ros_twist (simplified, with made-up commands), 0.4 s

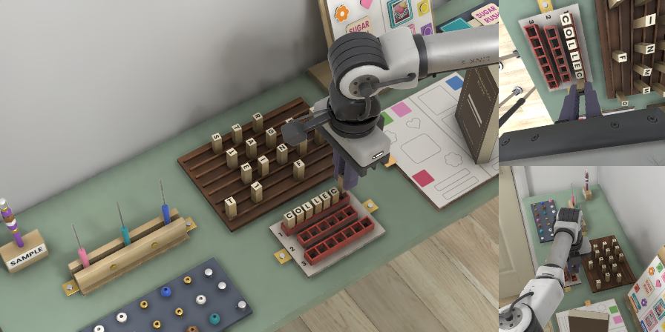R 697 4 816, 0 0 -100, 99 -16 0, 11. Camera 247 573 1769, 46 -40 -79, -67 -74 -2

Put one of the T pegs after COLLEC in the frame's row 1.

twist: {linear: {x: 0.001, y: 0.000, z: -0.045}, angular: {x: 0.00, y: 0.00, z: 0.00}}
gripper: {position: 0.007}
